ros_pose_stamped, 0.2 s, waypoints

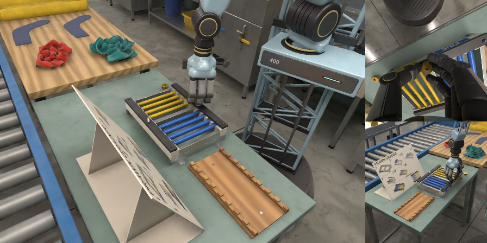R 406 -237 855, 1 0 -100, 74 67 0, 23, tips 0 -22 175, 30 11 175, 0 24 178, -30 11 175. Base. Camera 1130 180 1415, -65 -43 -63, -58 81 5
pose: {position: {x: 0.4059, y: -0.2369, z: 0.8551}, orientation: {x: 0.405, y: 0.914, z: 0.001, w: 0.002}}
gripper: {position: 0.0235}
thumb: {thumb_x: 0.0000, thumb_y: -0.0224, thumb_z: 0.1752}
index: {index_x: 0.0303, index_y: 0.0114, index_z: 0.1748}
middle: {middle_x: 0.0000, middle_y: 0.0244, middle_z: 0.1781}
ring: {ring_x: -0.0303, ring_y: 0.0109, ring_z: 0.1749}
base: {forward: 0.0000, left: 0.0000, turn_left: 0.000}

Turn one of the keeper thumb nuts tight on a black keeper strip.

pose: {position: {x: 0.4061, y: -0.2337, z: 0.8550}, orientation: {x: 0.614, y: 0.789, z: 0.001, w: 0.003}}
gripper: {position: 0.0088}
thumb: {thumb_x: 0.0000, thumb_y: -0.0114, thumb_z: 0.1712}
index: {index_x: 0.0303, index_y: 0.0154, index_z: 0.1758}
middle: {middle_x: 0.0000, middle_y: 0.0154, middle_z: 0.1751}
ring: {ring_x: -0.0303, ring_y: 0.0149, ring_z: 0.1759}
base: {forward: 0.0001, left: 0.0000, turn_left: 0.000}
